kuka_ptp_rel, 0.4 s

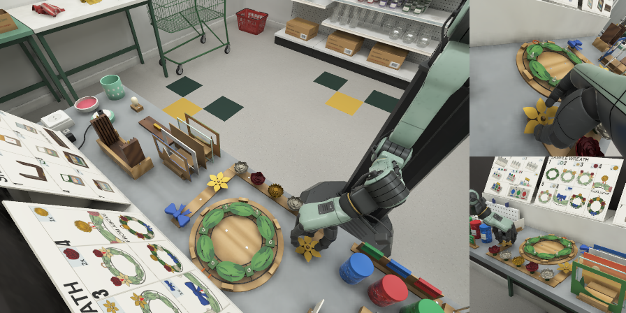R joints -20 12 111 -27 -94 57, 615 116 31, 14 16 -98, 74 -67 0, 23, tips 20 28 148, 20 87 150, 8 53 83, -14 49 74. Torso joints 630. Camera 933 227 711, -34 -56 -76, -86 52 1

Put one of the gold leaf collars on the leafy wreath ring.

PTP_REL {A1 0.03, A2 1.18, A3 1.42, A4 -0.09, A5 -2.30, A6 -1.20}
GRIP(3.2)
SET_thumb({thumb_x -0.3, thumb_y 6.0, thumb_z -0.9})
SET_index({index_x 0.4, index_y -5.5, index_z -0.7})
SET_middle({middle_x 0.0, middle_y 0.0, middle_z -3.5})
SET_ring({ring_x 0.0, ring_y 1.7, ring_z -4.5})
